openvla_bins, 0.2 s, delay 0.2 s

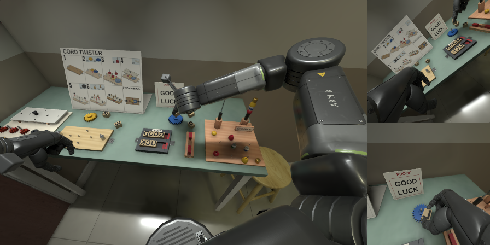R -30 -55 623, -47 39 79, 59 -52 61, 15, tips 15 26 124, 15 67 125, 6 45 63, -10 41 57, -22 41 51. L -364 111 412, -1 69 73, -15 72 -68, 24, tips 16 -20 124, 16 -73 125, 6 -43 74, -10 -40 66, -21 -39 59. Base. Head -20 45. Camera 524, 1 -69 -73

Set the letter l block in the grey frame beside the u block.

109 157 110 126 100 100 1 128 128 128 128 128 128 128 128 128 128 128 128 128 128 128 128 128 128 128 128 128 63 128 128 128 128 128 128 128 128 128 128 128 128 128 128 128 128 128 128 128 128
